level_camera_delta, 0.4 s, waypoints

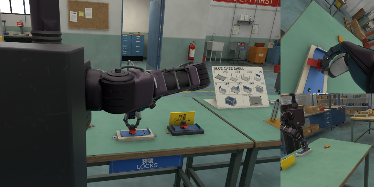R -13 445 917, 1 100 0, -99 1 10, 18, tips 11 25 104, 20 55 105, 5 55 105, -8 34 52, -18 33 47. Base. Camera 504, 2 30 95, 100 -5 0

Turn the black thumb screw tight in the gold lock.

R499499500501554501485t504515496i499492498m500493498r500500498l500500497 B500500500
